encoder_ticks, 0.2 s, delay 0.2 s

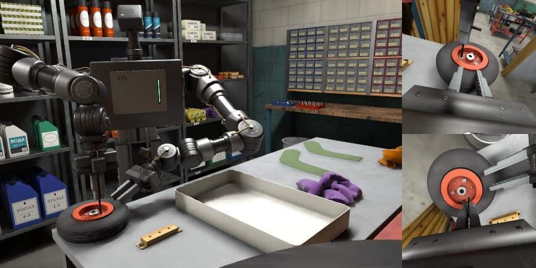R joints 104 22 -113 99 -70 10 151, 533 -176 106, 0 0 -100, -25 97 0, 4. L joints 57 19 -94 109 -2 -34 -117, 477 -123 64, 42 -82 -39, -89 -45 0, 28. Torso joints 699. Base. Camera 1403 -138 460, -93 28 -23, 30 95 -3
3236,2295,758,3171,1247,2167,3771,4,2699,2268,976,3291,2024,1659,719,28,699,0,0,2048

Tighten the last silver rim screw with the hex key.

3239,2296,760,3171,1245,2168,3773,0,2700,2265,973,3284,2014,1657,725,28,698,0,0,2048
